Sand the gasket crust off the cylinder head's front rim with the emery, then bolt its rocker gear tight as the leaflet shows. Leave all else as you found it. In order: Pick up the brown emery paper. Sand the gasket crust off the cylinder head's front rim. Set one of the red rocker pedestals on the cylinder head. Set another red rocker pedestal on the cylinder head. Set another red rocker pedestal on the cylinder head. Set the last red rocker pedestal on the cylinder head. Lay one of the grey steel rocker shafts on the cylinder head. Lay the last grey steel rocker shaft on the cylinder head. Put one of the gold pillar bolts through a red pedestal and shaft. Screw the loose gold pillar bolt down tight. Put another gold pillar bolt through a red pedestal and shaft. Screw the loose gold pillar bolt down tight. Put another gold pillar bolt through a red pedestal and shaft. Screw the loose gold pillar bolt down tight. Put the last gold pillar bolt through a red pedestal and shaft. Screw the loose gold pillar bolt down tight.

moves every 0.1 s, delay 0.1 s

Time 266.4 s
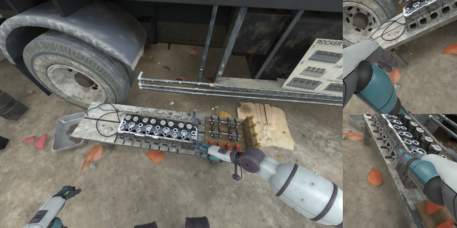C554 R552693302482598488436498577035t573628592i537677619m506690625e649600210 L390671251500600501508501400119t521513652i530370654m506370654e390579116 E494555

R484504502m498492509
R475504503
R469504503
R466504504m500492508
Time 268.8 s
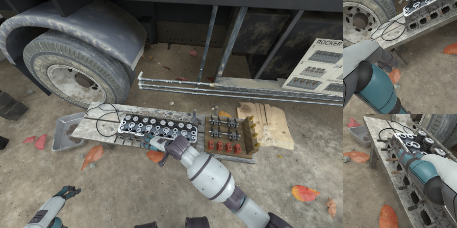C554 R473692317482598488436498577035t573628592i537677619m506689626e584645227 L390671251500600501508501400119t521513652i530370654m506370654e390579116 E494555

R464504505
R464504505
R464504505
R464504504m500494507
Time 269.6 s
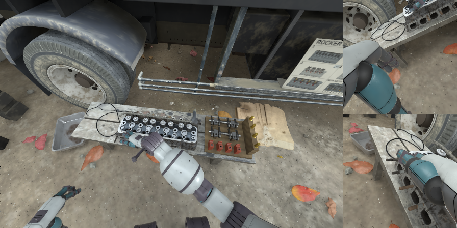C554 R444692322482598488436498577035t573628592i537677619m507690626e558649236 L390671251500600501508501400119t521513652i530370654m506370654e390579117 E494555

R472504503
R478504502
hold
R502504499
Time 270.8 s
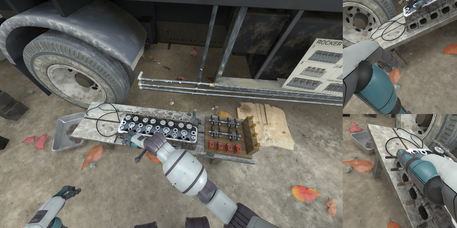C554 R451692321482598488436498576035t573628592i537677619m507689626e564649234 L390671251500600501508501400119t521513652i530370654m506370654e390579116 E494555

R537504493m496495506
R537504493
R536504494
R537504494m497494506
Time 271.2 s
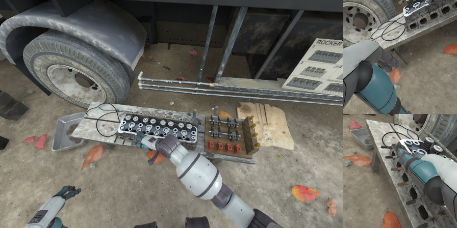C554 R465692318482598488436498576035t573628592i537677619m506690625e577647229 L390671251500600501508501400119t521513652i530370654m506370654e390579116 E494555

R537504493m497495506
R537504493m497494506
R537504493
R537504494m498495505
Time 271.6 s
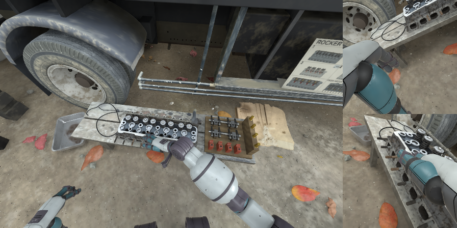C554 R480692315482598488436498576036t573628592i537677619m506691625e590644224 L390671251500600501508501400119t521513652i530370654m506370654e390579116 E494555

R536504493m498493507
R536504493m498493507
R536504493
R537504493m498493507
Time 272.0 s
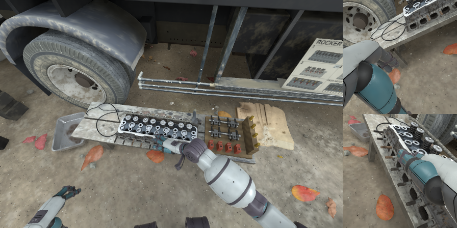C554 R494692313482598488436498576035t573628592i537677619m506690625e603639220 L390671251500600501508501400119t521513652i530370654m506370654e390579116 E494555

R537504494m498493508
R537504493m498492508
R537504493
R537504493m497493508
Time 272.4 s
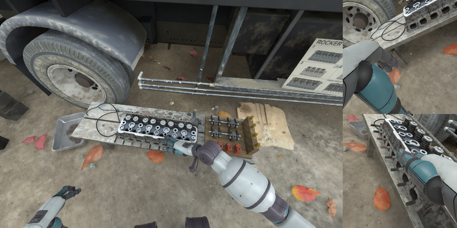C554 R509692310482598488436498576035t573628592i537677619m506690625e616632216 L390671251500600501508501400119t521513652i530370654m506370654e390579116 E494555

R537504493m497492509
R537504493
R537504493m497493508
R537504493
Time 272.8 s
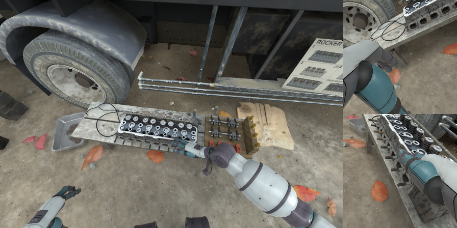C554 R524692307482598488436498576035t573628592i537677619m507689626e628623212 L390671251500600501508501400119t521513652i530370654m506370654e390579116 E494555

R537504493
R537504493
R536504493
R534504493m497493507
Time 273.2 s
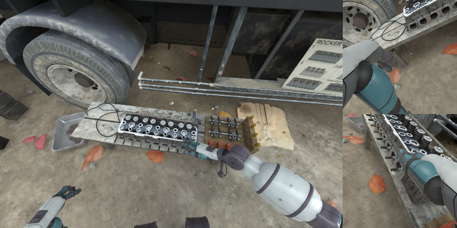C554 R538692304482598488436498576035t573628592i537677619m507690626e639612210 L390671251500600501508501400119t521513652i530370654m506370654e390579116 E494555

R529504494
R522504495
R515504497
hold
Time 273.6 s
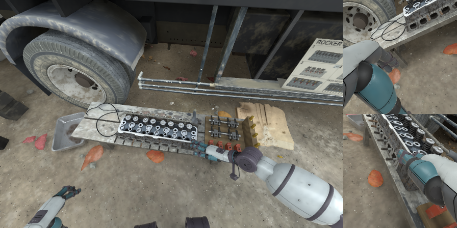C554 R550692302482598488436498577035t573628592i537677619m507690626e648602209 L390671251500600501508501400119t521513652i530370654m506370654e390579116 E494555

hold
Rm496493508
hold
R499504499
R494504500m496493507
R488503501
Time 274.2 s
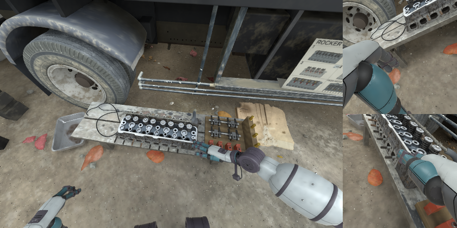C554 R551692302482598488436498577035t573628592i537677619m506690626e649601209 L390671251500600501508501400119t521513652i530370654m506370654e390579117 E494555

R481504502m498493506
R476504502m500493506
R473504503
R471503503m501492508
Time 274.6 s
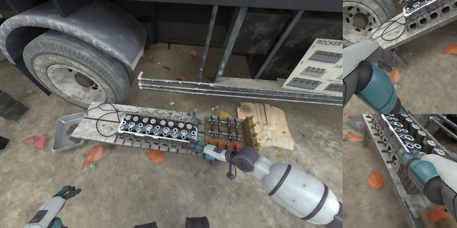C554 R544692303482598488436498577035t573628592i537677619m503689626e644607209 L390671251500600501508501400119t521513652i530370654m506370654e390579116 E494555

R470503503m501492508
R471503503m502492508
R471504503m502492508
R472504503m501493508
